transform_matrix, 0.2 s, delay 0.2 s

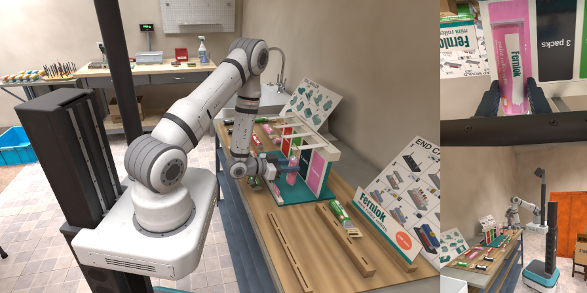R 428 349 970, 93 35 -10, -35 94 1, 36. Base. Camera 289 -429 1491, -15 85 -51, 98 18 -1
matrix: -0.099 -0.353 0.930 0.428 -0.031 0.935 0.352 0.349 -0.995 0.006 -0.104 0.970; gripper: 0.036
base: 0.000 0.000 0.000

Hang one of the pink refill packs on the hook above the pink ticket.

matrix: -0.101 -0.354 0.930 0.474 -0.031 0.935 0.353 0.367 -0.994 0.007 -0.105 0.971; gripper: 0.033
